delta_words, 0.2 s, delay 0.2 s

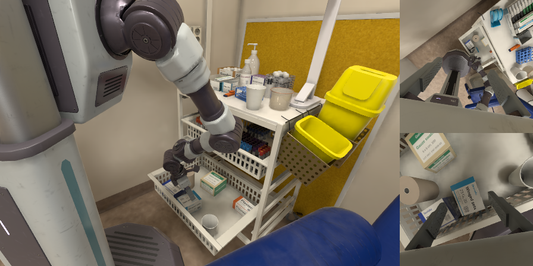R -43 685 708, 28 93 22, 45 8 -89, 93. L -177 -81 878, 0 100 0, 99 0 -15, 104. Camera 1064, 1 46 89, 100 -2 0

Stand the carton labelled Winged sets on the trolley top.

R right 6 down 2 away 6 tipnear 4 ccw 8 tipright 2 L right 0 tipaway 0
